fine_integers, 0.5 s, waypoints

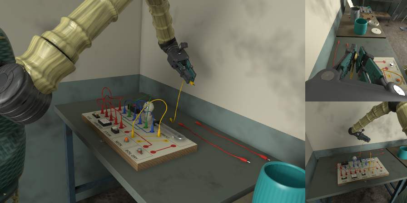R 741 -450 293, -44 -72 -54, -77 61 -18, 11. Base. Camera -362 -818 566, 85 42 -33, 46 -89 5
74131,-45041,29328,8741,-20574,7081,1056,0,0,0

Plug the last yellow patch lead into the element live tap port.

69642,-52020,32017,7290,-21728,6941,0,6,0,5
